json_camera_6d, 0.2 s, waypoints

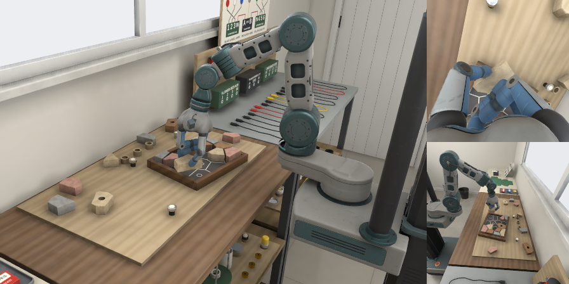R -83 48 1327, -25 92 29, -58 -38 72, 40, tips 0 -30 158, -23 0 97, 0 28 159, 15 0 130. Base. Camera 719, 6 -90 -42
{"arm": {"position": [-0.083, 0.048, 1.327], "rotation": [-0.776, -0.010, -0.631, -0.579, -0.384, 0.719], "gripper": 0.040, "thumb": [0.000, -0.030, 0.158], "index": [-0.023, 0.000, 0.097], "middle": [0.000, 0.028, 0.159], "ring": [0.015, 0.000, 0.130]}, "base": [0.000, 0.000, 0.000]}

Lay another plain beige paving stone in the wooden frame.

{"arm": {"position": [-0.040, 0.033, 1.370], "rotation": [-0.643, 0.067, -0.763, -0.736, -0.328, 0.592], "gripper": 0.025, "thumb": [0.000, -0.022, 0.155], "index": [-0.023, 0.000, 0.099], "middle": [0.000, 0.014, 0.152], "ring": [0.017, 0.000, 0.127]}, "base": [0.000, 0.000, -0.001]}
